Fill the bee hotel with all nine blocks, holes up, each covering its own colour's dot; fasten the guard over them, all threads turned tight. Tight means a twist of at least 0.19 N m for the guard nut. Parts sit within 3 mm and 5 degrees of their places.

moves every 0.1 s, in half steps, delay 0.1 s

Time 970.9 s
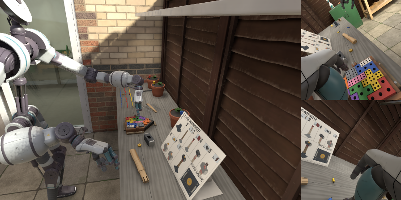C525 R457657401542588480584454471035t522519653i522596655m508554593e303627379 L477676567500600498481502598086t522514652i522371653m509446593e371622631

L521490508500496500500t500490501i500505501
L538488514500488498500t500488501i500507501
L551492518501482496500t499489500i499509501
L559496522501472494500t499490500i499510501e513488496
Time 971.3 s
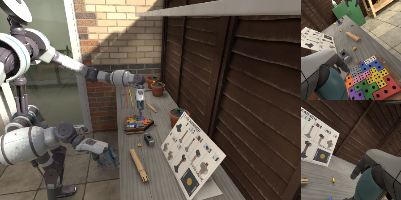C525 R457657401542588480584454471035t522519653i522596655m508554593e303627379 L484674570501600499474502597068t522501653i522379654m509446593e374619629

L558496524502466492500t500489500i500510500
L554496527502462488500t500490499i500510500
L549498528500462488500t501490494i500510500
L547500532498462487500t502489486i500510494
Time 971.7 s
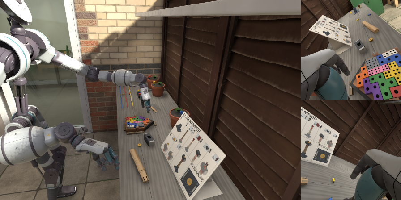C525 R457657401542588480584454471035t522519653i522596655m508554593e303627379 L495673575507600500451503587047t522487652i521392655m509446593e375619630

L546500534498462487500t502490483i501510488
L546498536498462487500t502494487i503509484
L543498539498462487500t501494493i503508487
L540500545496460487500t500493497i502509493
